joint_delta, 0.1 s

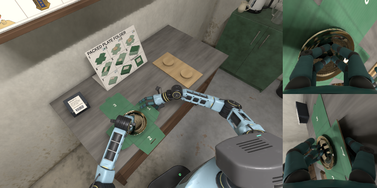R joints 48 37 -55 93 -98 48 -37, 564 -24 871, 34 74 -58, -12 -58 -80, 75, tips 18 -45 131, 19 46 131, -19 46 131, -19 -45 131. L joints 46 37 -49 105 -126 83 10, 525 113 842, 32 -27 -91, 70 -59 41, 1, tips 19 11 131, 19 -6 128, -19 -5 128, -19 11 131. Torso joints 628. Base. Camera 146 249 1745, 48 -28 -83, -51 -86 0

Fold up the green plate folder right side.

R508479487507468497540501t500500500i500500500m500500500r500500500 L496499498493498493496508t500500500i500491504m500490504r500500499 B500500500
